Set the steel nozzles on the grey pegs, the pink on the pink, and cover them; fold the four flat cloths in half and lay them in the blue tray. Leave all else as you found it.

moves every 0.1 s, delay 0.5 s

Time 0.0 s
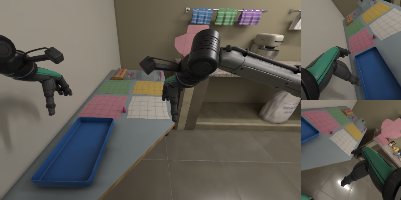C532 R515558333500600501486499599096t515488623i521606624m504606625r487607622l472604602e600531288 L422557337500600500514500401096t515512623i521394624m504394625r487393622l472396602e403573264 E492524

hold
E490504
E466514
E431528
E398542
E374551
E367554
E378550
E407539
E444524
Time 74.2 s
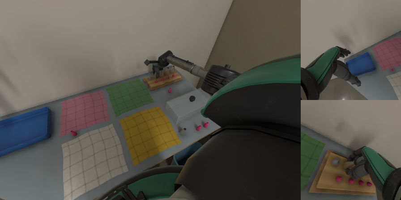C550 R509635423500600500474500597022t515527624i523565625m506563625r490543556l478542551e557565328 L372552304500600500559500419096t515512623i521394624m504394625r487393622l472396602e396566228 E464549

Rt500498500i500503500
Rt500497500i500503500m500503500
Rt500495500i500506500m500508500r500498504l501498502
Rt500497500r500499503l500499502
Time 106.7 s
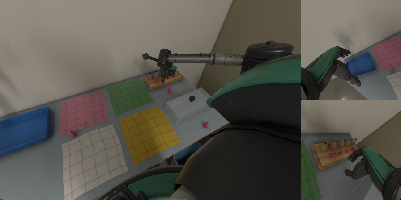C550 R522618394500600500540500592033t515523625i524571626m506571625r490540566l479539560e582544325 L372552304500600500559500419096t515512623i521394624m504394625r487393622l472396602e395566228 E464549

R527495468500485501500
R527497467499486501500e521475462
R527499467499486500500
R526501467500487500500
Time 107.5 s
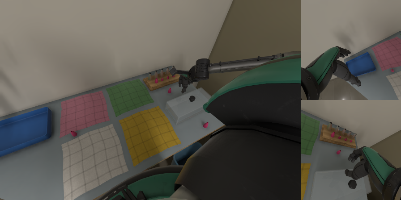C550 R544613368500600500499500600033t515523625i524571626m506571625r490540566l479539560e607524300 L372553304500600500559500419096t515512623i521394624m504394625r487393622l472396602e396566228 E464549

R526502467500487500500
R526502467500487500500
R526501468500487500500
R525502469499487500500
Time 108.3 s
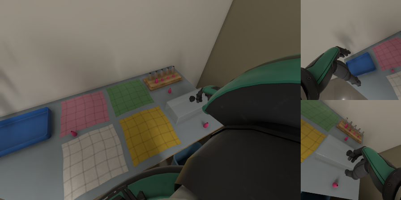C550 R567615340500600501460499592033t515523625i524571626m506571625r490540566l479539560e611504270 L372553304500600500559500419096t515512623i521394624m504394625r487393622l472396602e396566228 E464549

R500527499
R499525500
R500520500500500500500
R499515499
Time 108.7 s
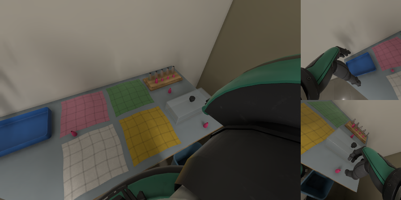C550 R574618331500600500448500585033t515523625i524571626m506571625r490540566l479539560e611505265 L372553304500600500559500419096t515512623i521394624m504394625r487393622l472396602e396566229 E464549

R500508499
hold
R500500500
hold
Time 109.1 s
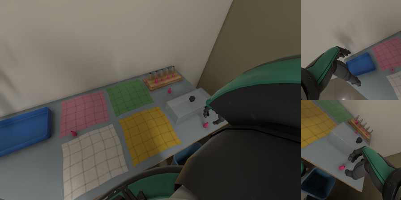C550 R575628330500600500448500585033t515523625i524571626m506571625r490540566l479539560e614513265 L372553304500600500559500419096t515512623i521394624m504394625r487393622l472396602e395566228 E464549

hold
R500503500
R500507500
R500512501
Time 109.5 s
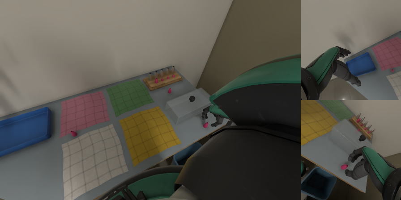C550 R575632330500600500447500585033t515523625i524571626m506571625r490540566l479539560e615517266 L372553304500600500559500419096t515512623i521394624m504394625r487393622l472396602e396566228 E464549

R500515501
R501516501
R500515500
R500513500
R499510500
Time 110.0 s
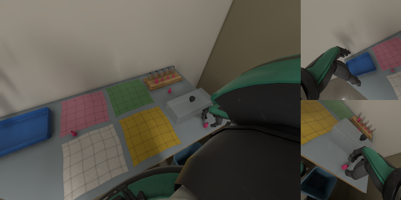C550 R574634330500600500447500585033t515523625i524571626m506571625r490540566l479539560e615520266 L372553304500600500559500419096t515512623i521394624m504394625r487393622l472396602e396566228 E464549

R500505500
hold
hold
Rt500504500i500496500m500497500
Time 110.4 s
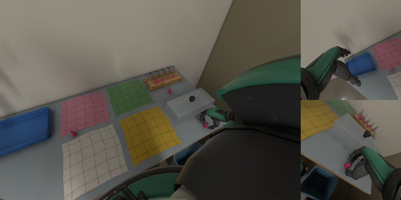C550 R575641331500600500447500585033t515523625i524571626m506571625r490540566l479539560e616526266 L372553304500600500559500419096t515512623i521394624m504394625r487393622l472396602e395566228 E464549

R500500500t500506500i500494500m500495500
Rt500506500i500494500m500495500
Rt500505500i500494500m500495500
Rt500505500i500494500m500495500
Rt500505500i500494500m500495500
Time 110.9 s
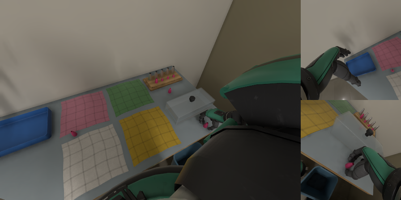C550 R575642331500600500447500585033t515523625i524571626m506571625r490540566l479539560e616528266 L372553304500600500559500419096t515512623i521394624m504394625r487393622l472396602e396566228 E464549

Rt499500500i500498500m500494500
Rt500500499i500499499m500494500
Rm500497500
Rt501509498i499495499m500500499l500500499
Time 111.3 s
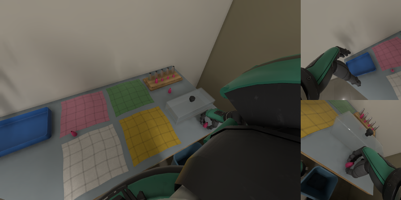C550 R575642331500600500447500585019t515530625i524563626m506564626r490540566l479539560e616528266 L372553304500600500559500419096t515512623i521394624m504394625r487393622l472396602e396566228 E464549

Ri499494499r500500497l500500498
Rt500508499i499495499m500500499l500500497
Ri499494499m500498499r500500497
Rt501508498i499494498m500497498r500500497l501501498
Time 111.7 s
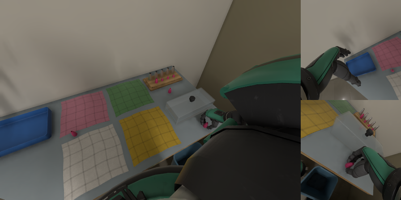C550 R575642331500600500447500585016t515529625i524561626m506558626r490540566l479539560e616528266 L372553304500600500559500419096t515512623i521394624m504394625r487393622l472396602e396566228 E464549

Rt502508498l501501498
Ri499494498m500497499r500501497l500501498
Rl500501498
R500499500
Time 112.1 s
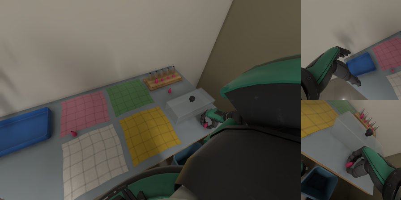C550 R575642331500600500447500585014t514531625i524561626m506560625r490540563l479539557e616528266 L372553304500600500559500419096t515512623i521394624m504394625r487393622l472396602e396566228 E464549

R500493500m500498499r499501498l500501499
R500487500
R500479500
R501473500
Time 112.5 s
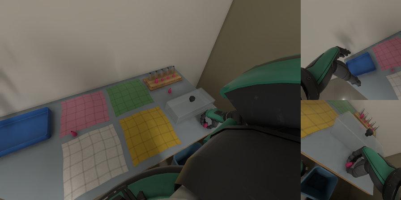C550 R575642331500600500447500585013t515531625i524561626m506559625r491541560l479540555e616528266 L372553304500600500559500419096t515512623i521394624m504394625r487393622l472396602e396566228 E464549

R501468500
R500467501t502509498i498493498l500500499
R500466501t502510497i498492498m500497499r500501499
R499465501t502511497r500501498l500500499
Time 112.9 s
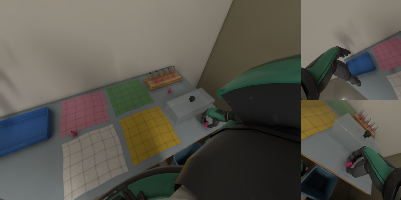C550 R575639331500600500447500585013t515531625i525561626m506559625r490542558l478541553e616525266 L372553304500600500559500419096t515512623i521394624m504394625r487393622l472396602e395566228 E464549

R498466504l500500499
R495469508500501500500
R490479518500507500500
R484490527500512500500
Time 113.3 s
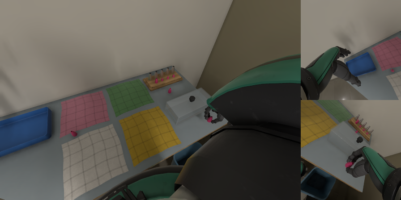C550 R575626331500600500447500585013t515531625i524561626m506559625r490542558l478541553e614513266 L372553304500600500559500419096t515512623i521394624m504394625r487393622l472396602e396566228 E464549

R479497534500515500500
R478500537500515500500
R477500538500516500500
R477499538501515500500
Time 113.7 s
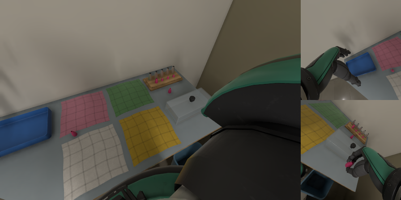C550 R573613334500600500450500587013t515532625i524561626m506559625r490543556l478541552e609498267 L372553304500600500559500419096t515512623i521394624m504394625r487393622l472396602e396566229 E464549

R476499538501515499500
R476499538501515499500
R476500538500515500500
R477500538500515500500
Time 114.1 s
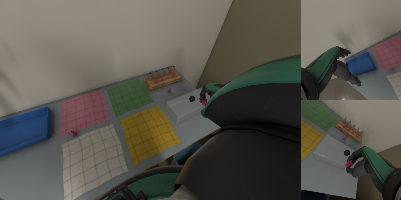C550 R565612346500600499467501594013t515532625i524561626m506559625r490543556l478541552e610502274 L372553304500600500559500419096t515512623i521394624m504394625r487393622l472396602e395566228 E464549

R477502537501516499500
R476503537501516499500
R476505537501515499500
R476507537500515500500
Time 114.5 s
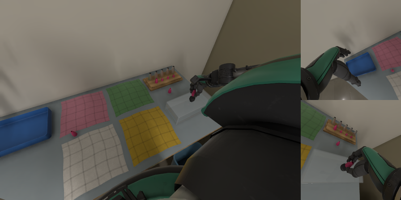C550 R555612361500600499488501599013t515532625i524561626m506559625r490543556l478541552e610512288 L372553304500600500559500419096t515512623i521394624m504394625r487393622l472396602e396566228 E464549

R476508537501516500500
R476508537501516499500
R477508537501515499500
R477507537501515500500
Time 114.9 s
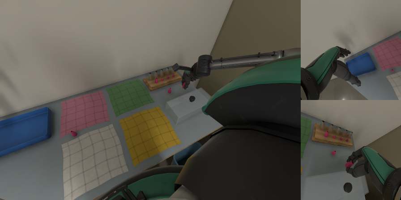C550 R545613378500600499512501599013t515532625i524561626m506559625r490543556l478541552e603527306 L372553304500600500559500419096t515512623i521394624m504394625r487393622l472396602e395566228 E464549

R477507537501515500500
R476507536501516499500
R478507533501516499500
R481506530501515499500
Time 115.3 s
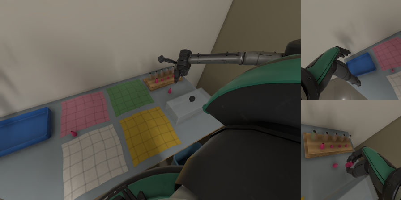C550 R536616391500600499531501595013t515532625i524561626m506559625r490543556l478541552e595537316 L372553304500600500559500419096t515512623i521394624m504394625r487393622l472396602e395566228 E464549

R486508524501511499500
R490512517501506500500
R495516510502502500500e482505504
R499518505
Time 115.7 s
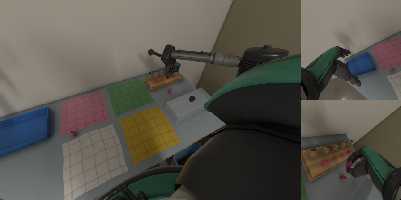C550 R525619407500600499554501584013t515532625i524561626m506559625r490543556l478541552e573550328 L372553304500600500559500419096t515512623i521394624m504394625r487393622l472396602e396566228 E464549

R501515502
R501513500
hold
R500502500
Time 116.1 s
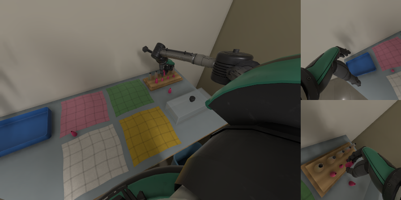C550 R521623414500600499562501578013t515532625i524561626m506559625r490543556l478541552e562554332 L372553304500600500559500419096t515512623i521394624m504394625r487393622l472396602e396566228 E464549

hold
hold
R500500499501499500500
R499501499502498499500
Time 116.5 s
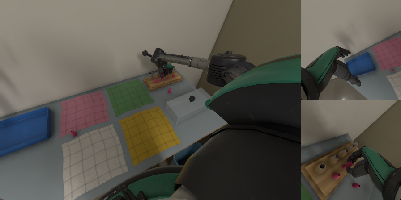C550 R521629415500600500562500578013t515532625i524561626m506559625r490543556l478541552e559556332 L372553304500600500559500419096t515512623i521394624m504394625r487393622l472396602e396566228 E464549

R499502498504498499500
R499502498505497499500
R500503498506497499500
R499504498505497499500t502510498i498491497m500498500r500501499l501501499
R499505499
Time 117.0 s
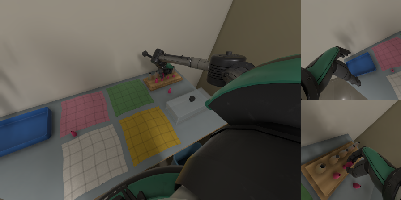C550 R521630415500600501562499579013t515532625i524561626m506559625r490543556l478541552e559556332 L372553304500600500559500419096t515512623i521394624m504394625r487393622l472396602e396566228 E464549

R500505500501499500500
R500505500
hold
R500502499
